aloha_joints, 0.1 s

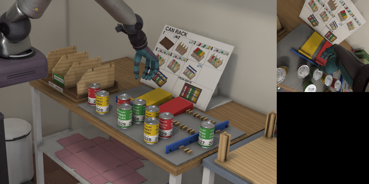R joints 67 45 45 105 -39 24 -6, 485 -213 995, -22 -2 -98, 97 5 -22, 26, tips 15 26 125, 21 67 126, 4 67 125, -13 68 121, -28 70 109. Torso joints 795. Base. Camera -618 -1530 1662, 59 71 -39, 78 -63 4
[1.162, 0.793, 0.782, 1.829, -0.688, 0.414, -0.104, 0.28, 0.015, 0.026, 0.125, 0.021, 0.067, 0.126, 0.004, 0.067, 0.125, -0.013, 0.068, 0.121, -0.028, 0.070, 0.109, 0.795, 0.000, 0.000, 0.000]

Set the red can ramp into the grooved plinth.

[1.165, 0.926, 0.758, 1.643, -0.687, 0.513, -0.198, 0.28, 0.015, 0.026, 0.125, 0.021, 0.067, 0.126, 0.004, 0.067, 0.125, -0.013, 0.067, 0.122, -0.028, 0.071, 0.109, 0.795, 0.000, 0.000, 0.000]
